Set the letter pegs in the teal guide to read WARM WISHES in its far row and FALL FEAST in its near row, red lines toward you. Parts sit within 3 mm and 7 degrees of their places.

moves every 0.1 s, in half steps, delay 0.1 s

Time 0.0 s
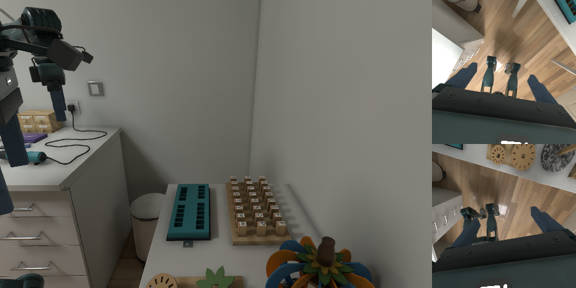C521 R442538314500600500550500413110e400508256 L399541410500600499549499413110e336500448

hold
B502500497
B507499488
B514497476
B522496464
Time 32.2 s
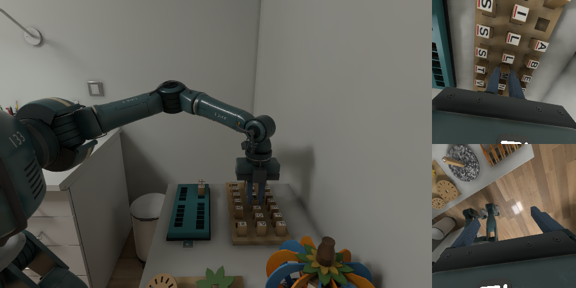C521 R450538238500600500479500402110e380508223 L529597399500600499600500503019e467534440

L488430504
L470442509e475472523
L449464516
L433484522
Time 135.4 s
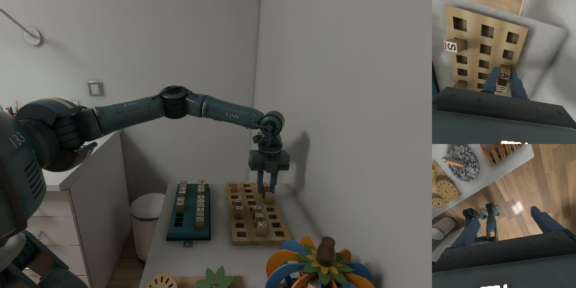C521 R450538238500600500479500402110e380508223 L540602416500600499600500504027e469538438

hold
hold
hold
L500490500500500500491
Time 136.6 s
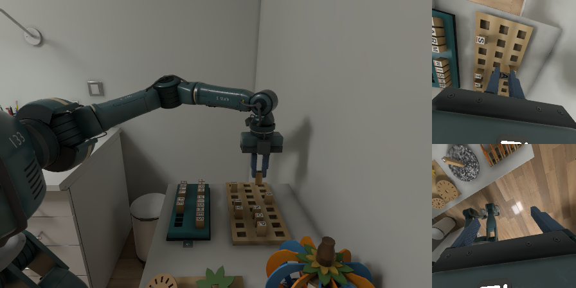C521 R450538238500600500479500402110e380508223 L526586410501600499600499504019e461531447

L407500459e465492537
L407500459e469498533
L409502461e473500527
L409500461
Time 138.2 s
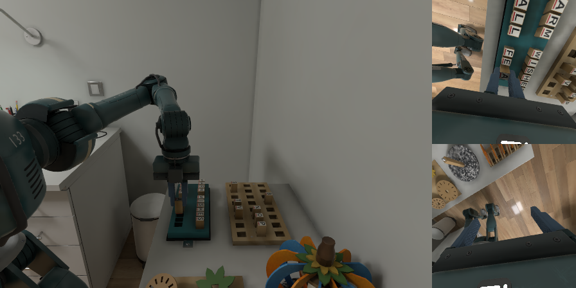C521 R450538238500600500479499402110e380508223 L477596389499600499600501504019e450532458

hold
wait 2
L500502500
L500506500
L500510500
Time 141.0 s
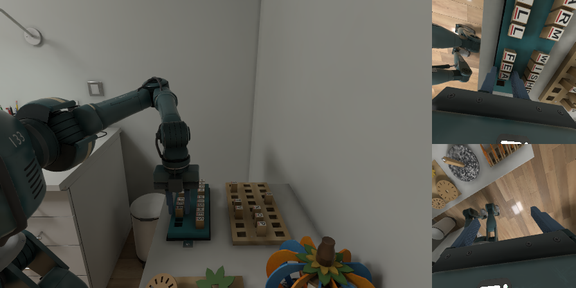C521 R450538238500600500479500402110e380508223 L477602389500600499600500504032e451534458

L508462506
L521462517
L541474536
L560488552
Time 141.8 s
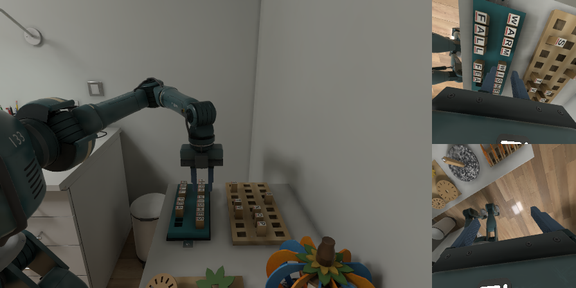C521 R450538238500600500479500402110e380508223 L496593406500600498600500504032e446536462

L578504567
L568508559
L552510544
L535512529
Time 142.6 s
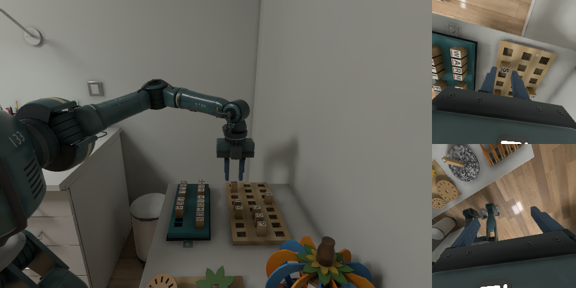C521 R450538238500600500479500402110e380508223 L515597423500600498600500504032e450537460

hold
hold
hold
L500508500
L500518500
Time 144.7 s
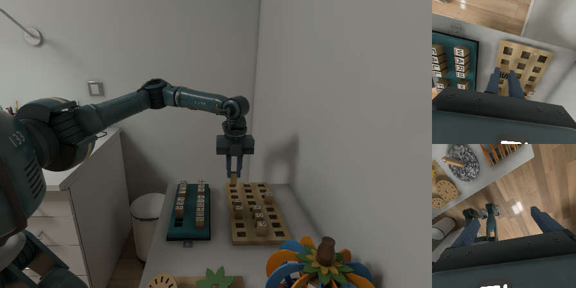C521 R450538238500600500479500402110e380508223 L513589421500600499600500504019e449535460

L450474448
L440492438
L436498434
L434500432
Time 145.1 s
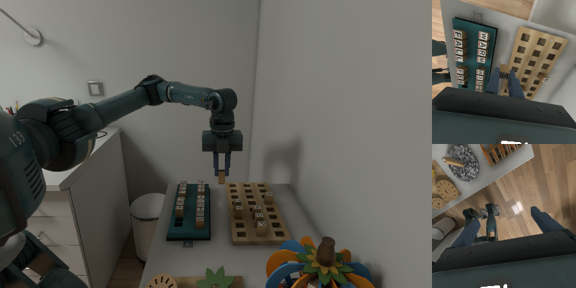C521 R450538238500600500479500402110e380508223 L500586407500600499600500504019e448533461

L434502432
L434502432
L436502434e511480486
L440504438
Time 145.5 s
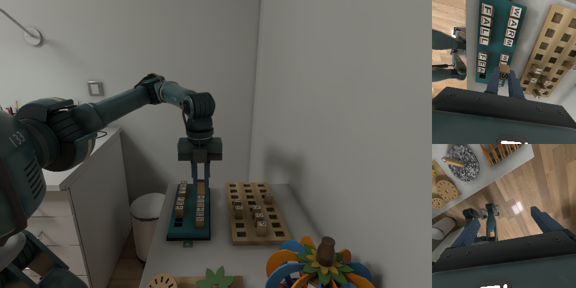C521 R450538238500600499479499402110e380508223 L486587392500600499600500504019e450531458

L446508446
L458516454
L471526471
L484532487
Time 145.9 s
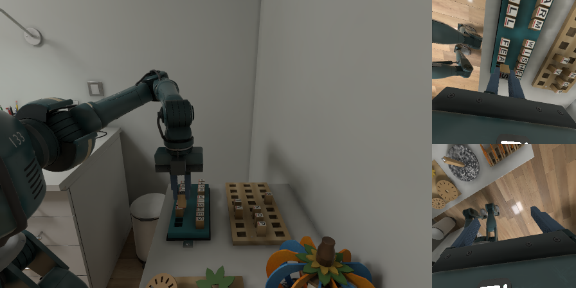C521 R450538238500600500479500402110e380508223 L478591384500600500600500504019e454529454

L492532498498500500500
L498528502
L500518502
L500508500
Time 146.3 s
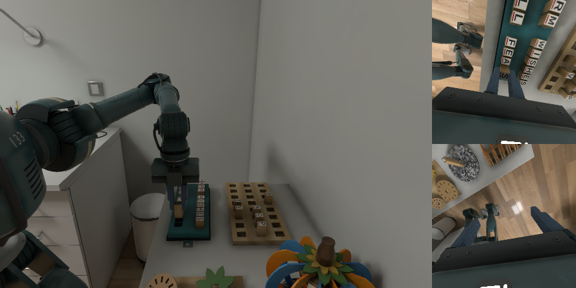C521 R450538238500600500479499402110e380508223 L477596384500600499600500504019e454531455

L500502500
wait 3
L500502500
L500506502
L498510502
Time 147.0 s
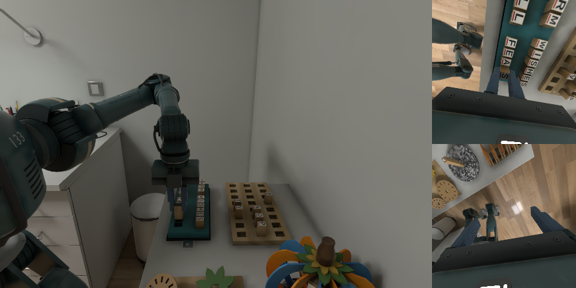C521 R450538238500600500479500402110e380508223 L477597384500600499600500504019e454531455

L498510500
L500510500
L500512500e502496496
L500512500
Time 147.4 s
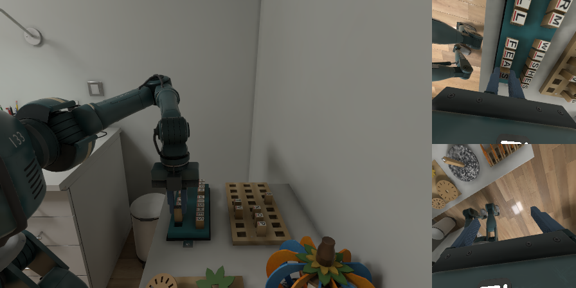C521 R450538238500600500479500402110e380508223 L477599384500600499600500504019e454532455

L500510500
L500512500
L500512500
L500508500
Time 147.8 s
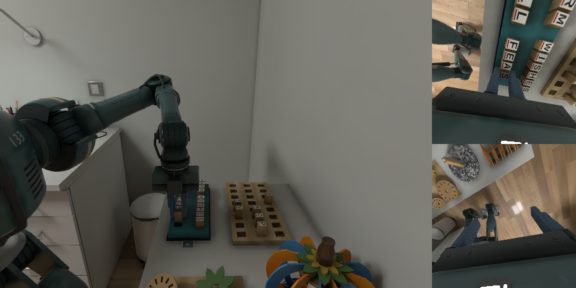C521 R450538238500600500479500402110e380508223 L477602384500600499600500504019e455532454

hold
hold
L500502500500500500510
hold
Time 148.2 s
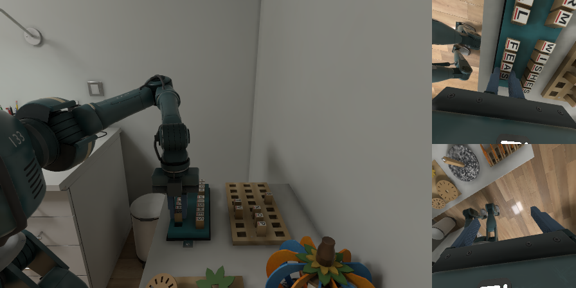C521 R450538238500600500479500402110e380508223 L477602384500600499600500504019e455532454

hold
hold
L500492500500500500503
L500480500
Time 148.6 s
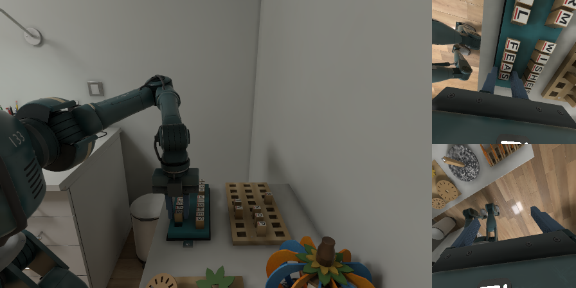C521 R450538238500600500479500402110e380508223 L477602384500600499600500504032e455532454

L504468502
L512460504
L526464509
L545478516
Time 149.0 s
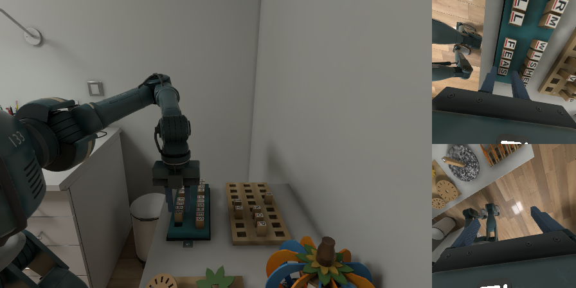C521 R450538238500600500479500402110e380508223 L480594385500600499600500504032e454531455

L563490522
L573498527
L579500527e510498488
L581500527e515496485
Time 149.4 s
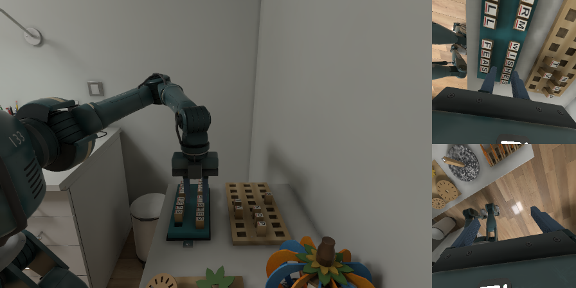C521 R450538238500600500479499402110e380508223 L495593391499600499600501504032e455531454

L579500527e517498483
L575504527
L565508522
L553512518500500500500
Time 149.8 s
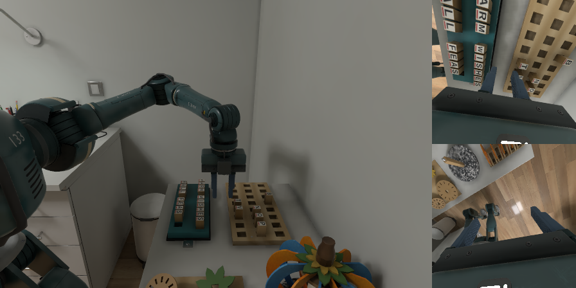C521 R450538238500600500479500402110e380508223 L511594397500600499600500504032e459531450

L538512513
L520512507
L508508502
hold
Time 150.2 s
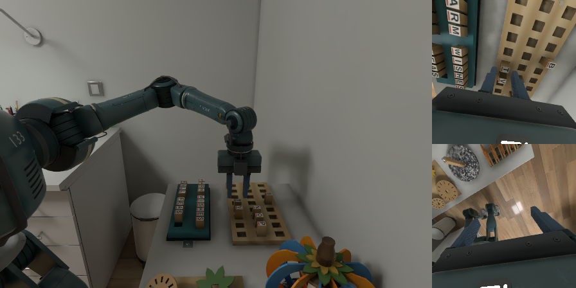C521 R450538238500600500479500402110e380508223 L517596399499600498600501504032e461533448

hold
hold
L500500500
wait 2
L500510500
L500520500
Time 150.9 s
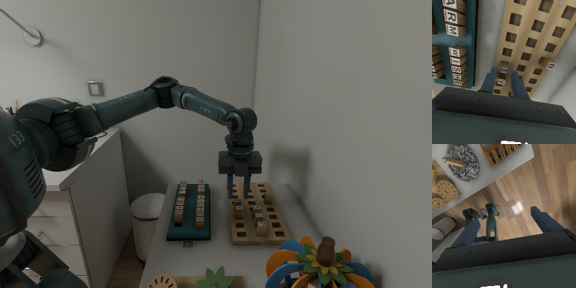C521 R450538238500600500479500402110e380508223 L517597399500600499600500504032e461533448

L500526500
L500524500500500500495
L500518498
L500510498
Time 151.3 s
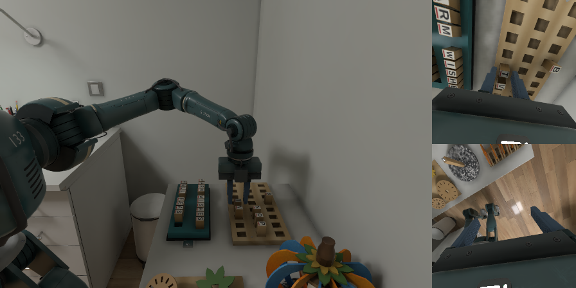C521 R450538238500600500479500402110e380508223 L517602399500600499600500504027e462535448

hold
hold
L500500502500500500485
hold
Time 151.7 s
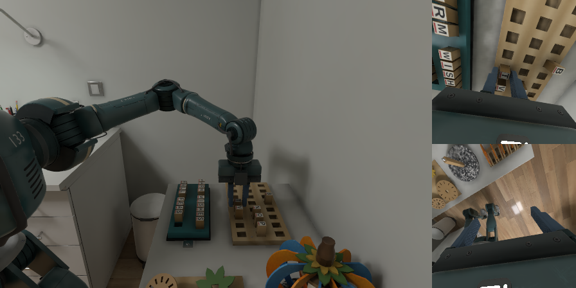C521 R450538238500600500479500402110e380508223 L517602399500600499600500504020e462535448

hold
hold
L500496500500500500491
L500484500
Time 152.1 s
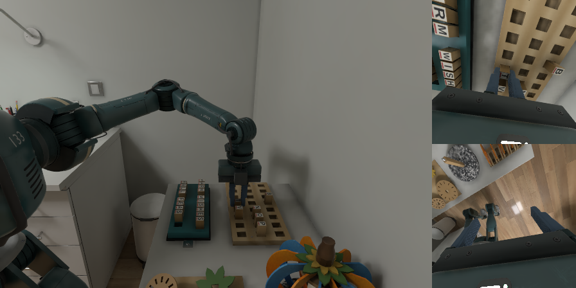C521 R450538238500600500479500402110e380508223 L517602399500600499600500504019e462535448

L500466500
L496446498
L488432494e490470500
L469442485
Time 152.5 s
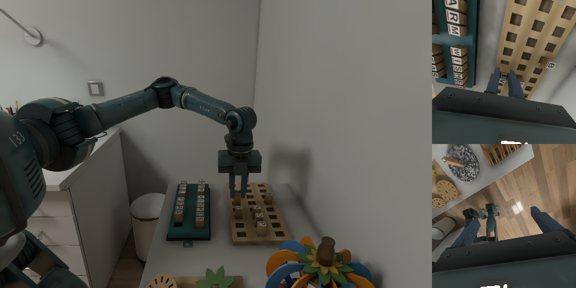C521 R450538238500600500479499402110e380508223 L516591398500600498600500504019e460531448

L447464474
L431484465
L421494459
L419500459
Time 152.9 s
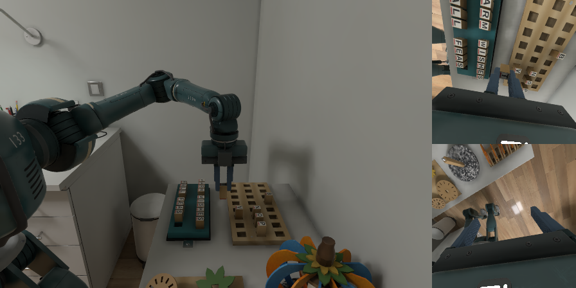C521 R450538238500600500479500402110e380508223 L502586391500600499600500504019e457528451

L419502459
L423504461
L427506463500500500500e500486494
L439512470
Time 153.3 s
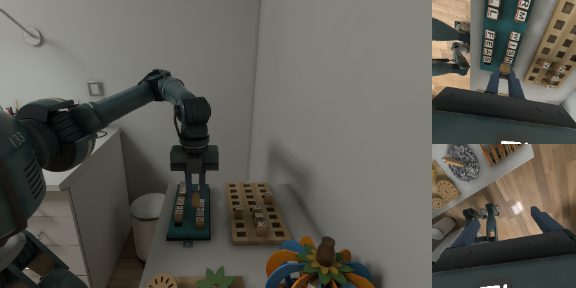C521 R450538238500600499479499402110e380508223 L483587381500600499600500504019e456527451

L451520476
L470530487
L486534497
L496530502
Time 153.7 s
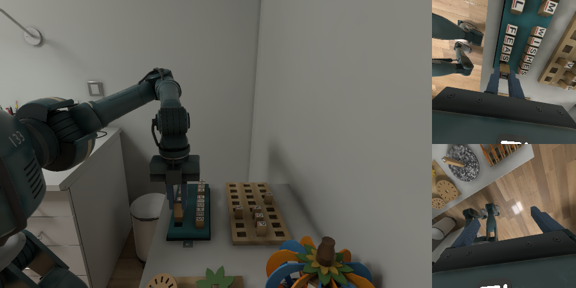C521 R450538238500600500479500402110e380508223 L478594379500600499600500504019e457527450

L498524504
L500514502
hold
hold
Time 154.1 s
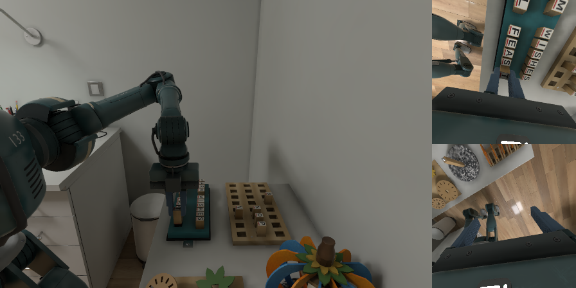C521 R450538238500600500479500402110e380508223 L478596379500600499600500504019e458529450

L500500500
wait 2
L500502500
L500506500
L500510500
L500510500
L500510500
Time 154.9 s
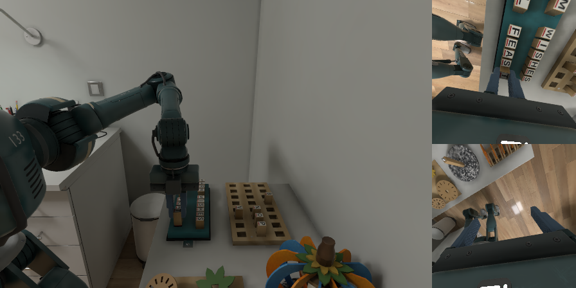C521 R450538238500600500479500402110e380508223 L478598379500600499600500504019e458530450

L498512500
L500512500
L500510500
L500510500
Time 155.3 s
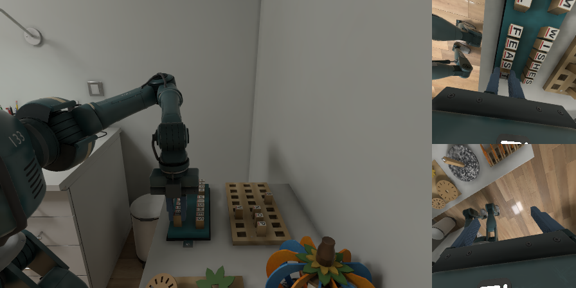C521 R450538238500600500479500402110e380508223 L478600379500600499600500504019e458530450

L500512500
L500510500
hold
hold
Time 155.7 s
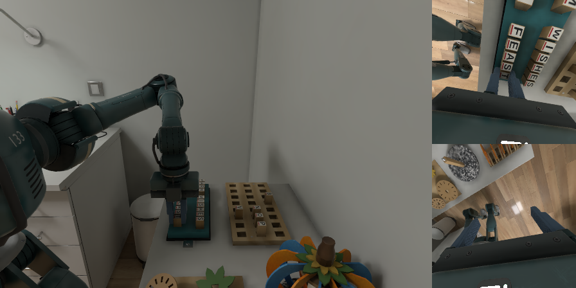C521 R450538238500600500479500402110e380508223 L477602379500600499600500504019e459531450

L500502500498502500510
hold
L500500500500500500500
hold
L502492500500500500503
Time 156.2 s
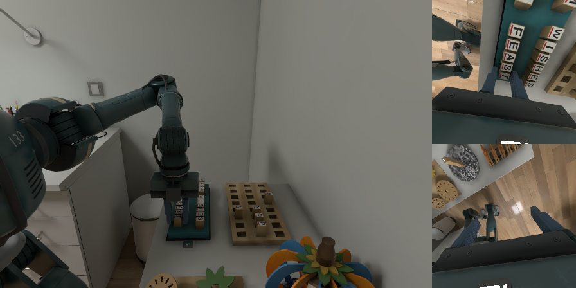C521 R450538238500600500479500402110e380508223 L477602379500600499600500503029e459531450

L500482500e494486502
L500464500
L500444500
L506426502500498500540
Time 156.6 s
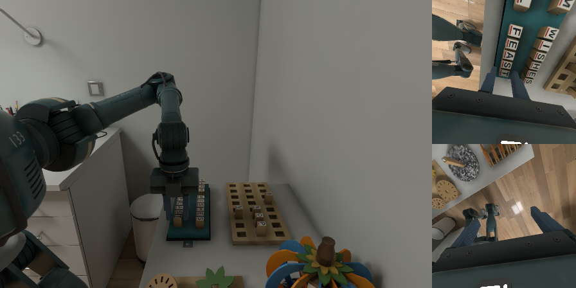C521 R450538238500600500479500402110e380508223 L477596379500600498600500503032e457528451

L512414506502498500540
L520410509502500500540
L524414511500500500540e486470497
L524426511500500500540
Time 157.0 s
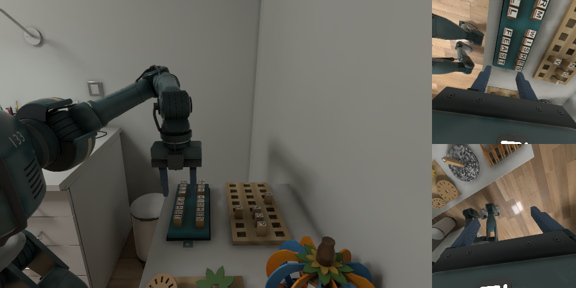C521 R450538238500600500479500402110e380508223 L481578381500600499600500504063e454522451

L522440509502500500540
L516458507502500500533
L508476504
L504488502
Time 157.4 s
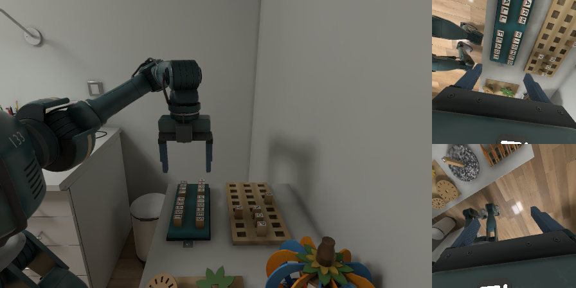C521 R450538238500600500479500402110e380508223 L485566383500600499600500504103e453519450

hold
L502498500
hold
hold
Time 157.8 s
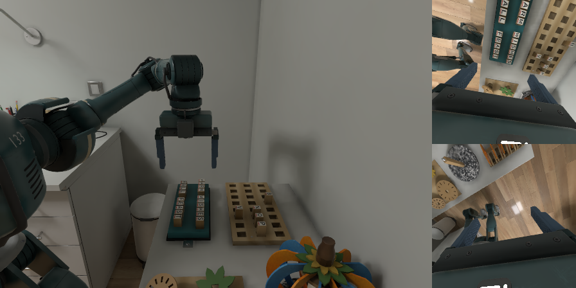C521 R450538238500600500479499402110e380508223 L485565383500600499600500504109e453519450

hold
hold
hold
hold
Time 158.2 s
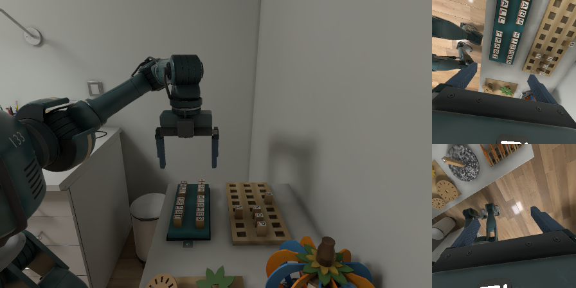C521 R450538238500600500479500402110e380508223 L485565383500600499600500504109e453519450

hold
hold
hold
hold
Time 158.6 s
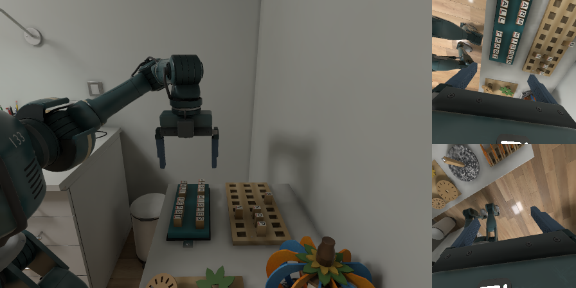C521 R450538238500600500479500402110e380508223 L485565383500600499600500504109e453519450

done
